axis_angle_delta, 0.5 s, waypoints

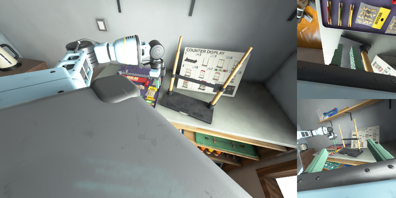R 362 -366 293, 40 90 18, 91 -40 -1, 101. L 451 407 159, 7 -11 -99, 87 49 1, 20. Base. Head 50 47. Camera 86 61 576, 43 52 -74, 77 -64 0

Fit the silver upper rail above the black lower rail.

right position: 0.0 0.0 0.0
left position: 4.5 11.6 -4.9; rotation: -0.52 -0.28 0.81 2.4
base: 0.1 0.1 0.0
head: -0.1 0.0
